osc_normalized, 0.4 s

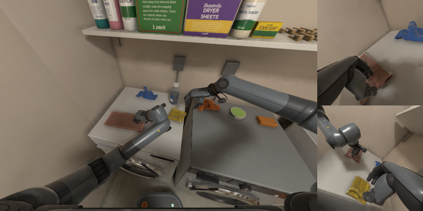R 570 -197 1024, 2 11 -99, 45 89 11, 31, tips 17 23 124, 26 71 125, 6 71 124, -15 71 121. L 553 104 898, 14 9 -99, -40 -91 -14, 32, tips 16 -23 123, 26 -71 125, 6 -71 124, -15 -71 121. Base. Head 0 46. Camera 131 -1 1477, 70 0 -72, 0 -100 0

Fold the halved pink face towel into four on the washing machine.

[0.000, 0.000, 0.000, 0.000, 0.000, 0.000, 0.34, 0.000, 0.000, 0.000, 0.000, 0.000, 0.000, 0.000, 0.000, 0.000, 0.000, 0.000, 0.000, 0.006, 0.005, -0.017, 0.004, 0.000, -0.003, 0.35, 0.000, 0.000, 0.000, 0.000, 0.000, 0.000, 0.000, 0.000, 0.000, 0.000, 0.000, 0.000, 0.000, 0.000, 0.000, 0.000, 0.000]
